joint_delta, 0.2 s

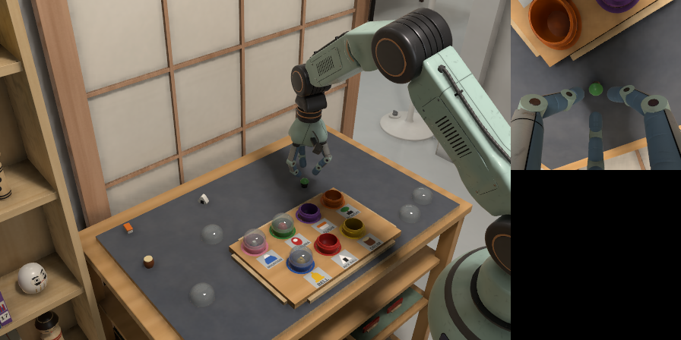R joints 95 44 87 14 52 -45, -74 -571 73, 0 1 -100, 51 -86 0, 34, tips 0 -25 146, 21 13 147, -22 12 147. Torso joints 160. Base. Camera 727 209 861, -51 -63 -58, -78 63 0

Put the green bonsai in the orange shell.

R500501504502493498501t500500501i500500500m500500500
